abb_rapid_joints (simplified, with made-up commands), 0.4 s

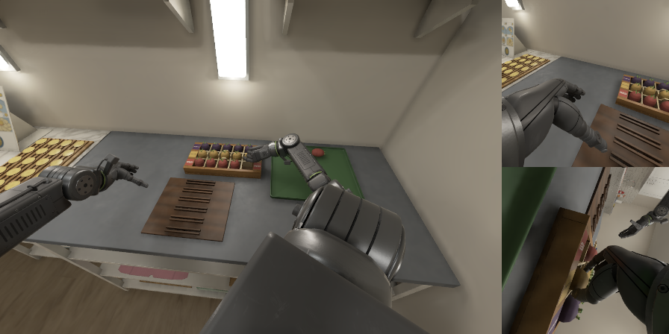R joints -1 44 30 63 103 -67 -153, 475 -572 914, 84 -20 -50, 24 97 1, 20, tips 13 17 104, 13 60 105, 6 37 53, -8 36 47, -18 35 42. L joints 91 -2 -111 57 97 -25 62, 615 -185 1032, -19 -58 -80, -97 22 7, 81, tips 13 10 103, 18 -89 104, 3 -90 105, -11 -90 102, -24 -88 86. Torso joints 799. Base. Head -54 45. Camera 102 -69 1472, 41 -57 -71, -81 -59 0
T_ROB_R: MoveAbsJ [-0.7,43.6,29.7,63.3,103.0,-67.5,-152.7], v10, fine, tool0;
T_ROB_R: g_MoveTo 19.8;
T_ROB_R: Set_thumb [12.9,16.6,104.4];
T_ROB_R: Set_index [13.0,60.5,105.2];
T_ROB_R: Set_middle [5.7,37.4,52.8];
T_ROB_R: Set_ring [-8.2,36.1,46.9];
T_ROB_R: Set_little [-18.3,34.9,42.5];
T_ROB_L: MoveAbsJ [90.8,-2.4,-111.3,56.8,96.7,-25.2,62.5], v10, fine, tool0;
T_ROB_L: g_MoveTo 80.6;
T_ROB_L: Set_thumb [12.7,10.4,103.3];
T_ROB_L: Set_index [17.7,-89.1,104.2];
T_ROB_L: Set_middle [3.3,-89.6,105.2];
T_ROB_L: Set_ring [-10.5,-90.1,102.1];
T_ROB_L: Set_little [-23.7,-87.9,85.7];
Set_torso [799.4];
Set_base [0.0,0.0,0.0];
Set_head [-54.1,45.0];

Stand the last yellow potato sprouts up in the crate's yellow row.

T_ROB_R: MoveAbsJ [-0.8,43.6,29.7,63.3,103.0,-67.5,-152.7], v10, fine, tool0;
T_ROB_R: g_MoveTo 21.6;
T_ROB_R: Set_thumb [13.0,14.8,104.5];
T_ROB_R: Set_index [12.9,61.9,105.3];
T_ROB_R: Set_middle [5.7,36.9,53.4];
T_ROB_R: Set_ring [-8.3,35.4,47.4];
T_ROB_R: Set_little [-17.8,34.2,43.3];
